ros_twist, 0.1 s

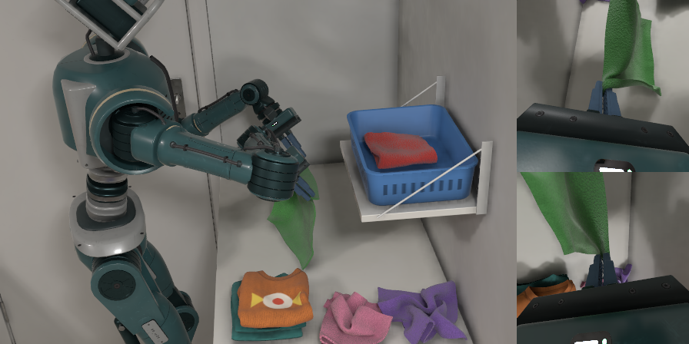R 431 -148 968, 59 4 -81, 81 -2 59, 4. L 482 59 962, 40 -51 -76, -80 20 -56, 4. Base. Camera -25 -1564 1845, 20 85 -48, 96 -27 -8

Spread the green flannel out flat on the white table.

right_twist: {linear: {x: 0.068, y: 0.006, z: -0.126}, angular: {x: 0.01, y: 0.12, z: 0.00}}
right_gripper: {position: 0.004}
left_twist: {linear: {x: 0.071, y: 0.010, z: -0.126}, angular: {x: 0.20, y: 0.13, z: 0.10}}
left_gripper: {position: 0.000}
cmd_vel: {linear: {x: 0.000, y: 0.000}, angular: {z: 0.00}}
